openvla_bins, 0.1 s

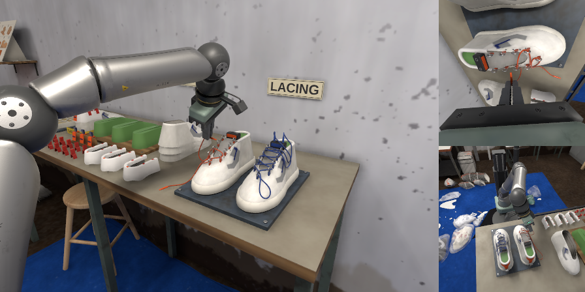R -33 -34 731, -8 66 75, -53 61 -59, 3. Base. Camera 374, 0 -93 -36

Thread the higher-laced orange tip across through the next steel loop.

136 131 126 128 108 123 0 128 128 128
